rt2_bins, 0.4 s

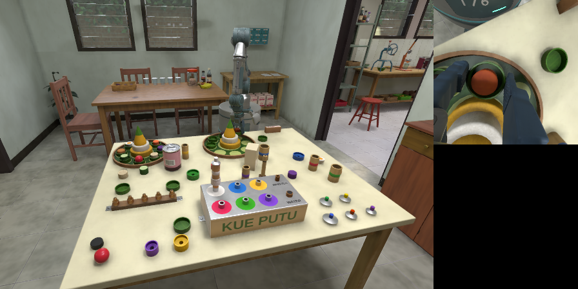R 333 -4 61, -17 21 -96, 50 86 10, 67. Base. Camera 1794 -158 694, -89 -1 -45, -2 100 1

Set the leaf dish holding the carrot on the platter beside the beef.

0 128 129 127 128 128 128 70 128 128 128
